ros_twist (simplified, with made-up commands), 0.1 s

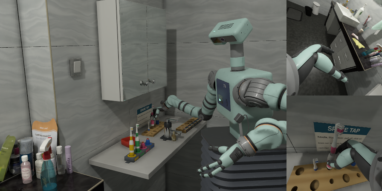R 395 -654 852, 50 29 -82, 50 -87 0, 10, tips 13 23 104, 13 55 105, 5 37 54. L 295 455 1034, 64 -68 -37, -52 -73 45, 81, tips 13 10 103, 18 -89 104, 3 -89 105. Base. Camera 510 1225 1401, -3 -98 -19, -100 3 -3

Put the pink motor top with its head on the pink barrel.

right_twist: {linear: {x: -0.071, y: 0.148, z: 0.156}, angular: {x: -0.01, y: 0.01, z: -0.10}}
right_gripper: {position: 0.000}
right_thumb: {thumb_x: 0.000, thumb_y: 0.000, thumb_z: 0.000}
right_index: {index_x: 0.000, index_y: 0.000, index_z: 0.000}
right_middle: {middle_x: 0.000, middle_y: 0.000, middle_z: 0.000}
left_twist: {linear: {x: 0.000, y: 0.000, z: 0.000}, angular: {x: 0.00, y: 0.00, z: 0.00}}
left_gripper: {position: 0.081}
left_thumb: {thumb_x: 0.000, thumb_y: 0.000, thumb_z: 0.000}
left_index: {index_x: 0.000, index_y: 0.000, index_z: 0.000}
left_middle: {middle_x: 0.000, middle_y: 0.000, middle_z: 0.000}
cmd_vel: {linear: {x: 0.000, y: 0.000}, angular: {z: 0.00}}
